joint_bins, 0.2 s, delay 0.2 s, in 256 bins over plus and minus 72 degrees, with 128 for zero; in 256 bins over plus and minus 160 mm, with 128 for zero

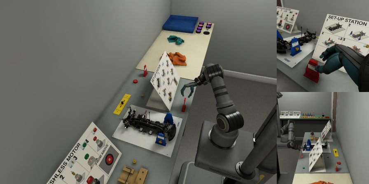R joints 48 47 -28 93 -111 -88 81, 324 -289 118, 6 58 -81, 99 7 11, 28, tips 13 19 104, 18 60 105, 3 60 105. Torso joints 582. Base. Camera 230 706 1066, 32 -66 -68, -92 -38 -6

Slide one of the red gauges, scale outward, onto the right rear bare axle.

127 128 129 132 130 131 126 89 128 128 128 128 128 128 128 128 128 128 128 128 128
